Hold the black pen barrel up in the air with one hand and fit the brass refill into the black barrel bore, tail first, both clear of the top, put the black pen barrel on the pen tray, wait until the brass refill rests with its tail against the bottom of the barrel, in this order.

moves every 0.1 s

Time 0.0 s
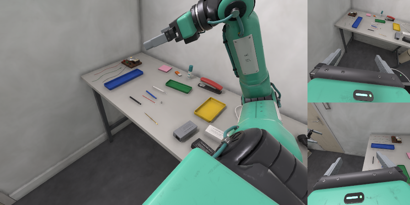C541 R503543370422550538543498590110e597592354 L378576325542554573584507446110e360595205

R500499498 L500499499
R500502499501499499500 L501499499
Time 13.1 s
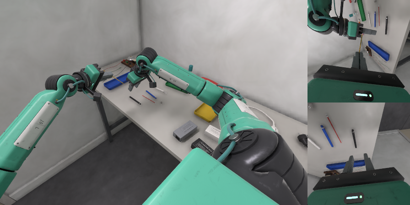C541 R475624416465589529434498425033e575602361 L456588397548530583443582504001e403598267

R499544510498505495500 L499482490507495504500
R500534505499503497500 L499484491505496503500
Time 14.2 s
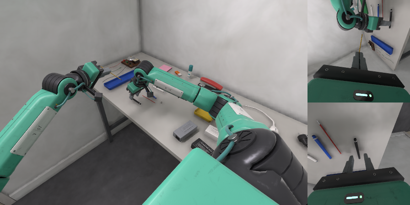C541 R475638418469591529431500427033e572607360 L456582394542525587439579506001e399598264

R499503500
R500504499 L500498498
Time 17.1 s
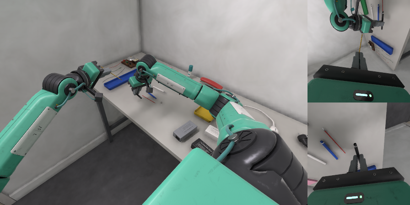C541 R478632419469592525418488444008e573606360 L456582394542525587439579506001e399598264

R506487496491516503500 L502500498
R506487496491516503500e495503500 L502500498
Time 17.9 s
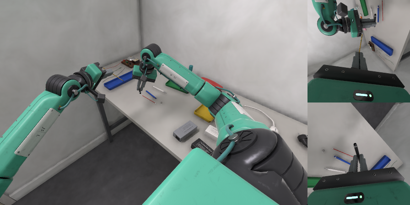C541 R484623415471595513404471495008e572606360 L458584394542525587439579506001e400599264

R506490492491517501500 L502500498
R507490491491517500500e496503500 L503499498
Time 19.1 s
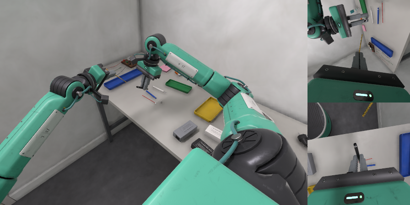C541 R490613402474596495433486573008e580594363 L461585394542526587439579506001e402600265

R502493487492516498500e501495501 L501500498
R501494487492516498500e502492502 L501501498
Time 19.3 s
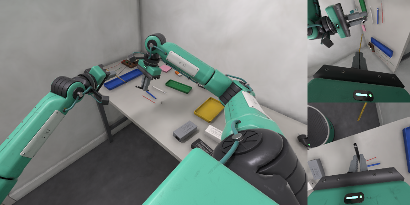C541 R491612400475596492442492581008e580593363 L461586394542526587439579506001e402601265

R500494488491517498500e501491503 L502500498
R500494488491517497500e499496502 L503499498
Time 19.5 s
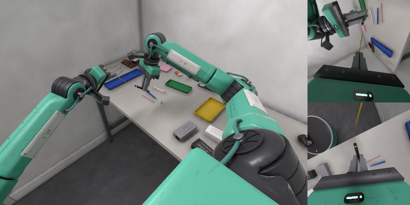C541 R491611397475596488453499589008e581590363 L461586394542526587439579506001e402601265

R500494488492516497500 L502500498
R499495488492516497500 L501500498
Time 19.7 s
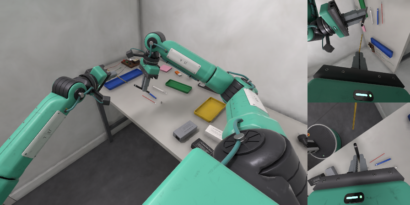C541 R491609395476596485465505594008e581590363 L462586394542526587439579506001e402601265

R499495488492516496500e499492503 L501500498
R498496489493515496500e500490503
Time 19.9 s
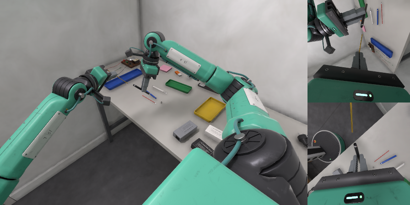C541 R490609393477596482477512597008e581588364 L462586394542526587439579506001e402601265

R497495490494513497500 L501499499
R495496491495509498500 L501499499
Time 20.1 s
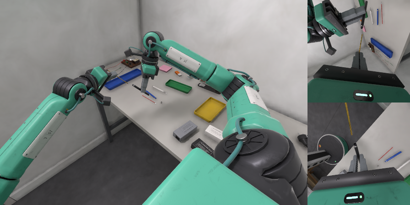C541 R490608391477595480488518598008e581587364 L462586394542526587439579506001e402601265

R494497493497505498500
R496498495499502499500
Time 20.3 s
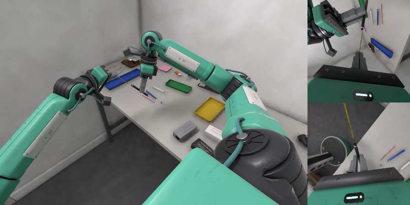C541 R488608389478595478492520598008e580588365 L462586394542526587439579506001e403601265

hold
hold
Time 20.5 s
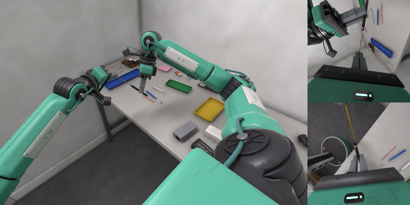C541 R488608389478595478493520598008e580588365 L462586394542526587439579506001e403601265

hold
L502499498
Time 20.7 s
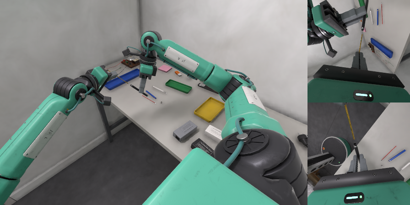C541 R488608389478595478493520598008e580588365 L462586394542526587439579506001e403601265

L503500497
L503500497
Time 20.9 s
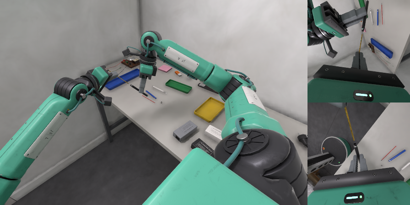C541 R488608389478595478493520598008e580588365 L463587393542526587439579506001e403602265

L502500498
L502500498
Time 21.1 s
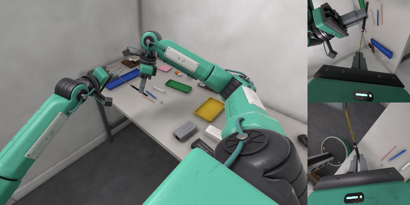C541 R488608389478595478493520598008e580588365 L464587393542526587439579506001e403602265

hold
hold
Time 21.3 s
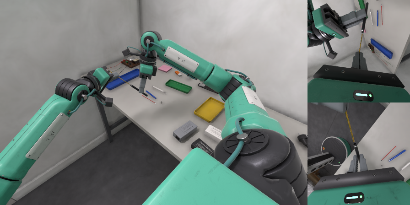C541 R488608389478595478493520598008e580588365 L464587393542526587439579506001e403602265

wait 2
L501499499
L502500499
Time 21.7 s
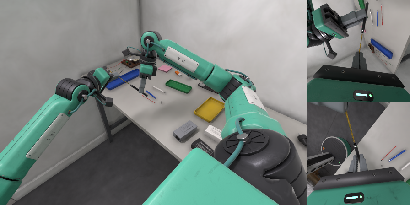C541 R488608389478595478493520598008e580588365 L464587393542526587439579506001e403602265

L502500498
L503501498
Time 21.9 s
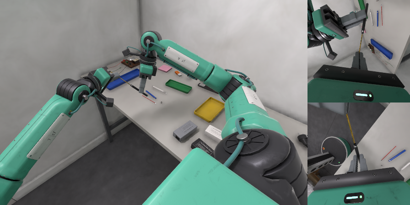C541 R488608389478595478493520598008e580588365 L464588393542526587439579506001e404602265

L504501498
L504502498
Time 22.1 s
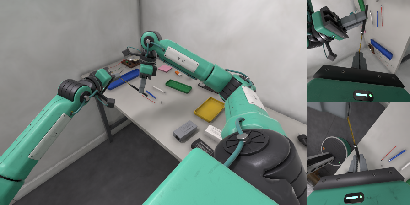C541 R488608389478595478493520598008e580588365 L465588393542526587439579506001e404603265

L504502498
L504502498
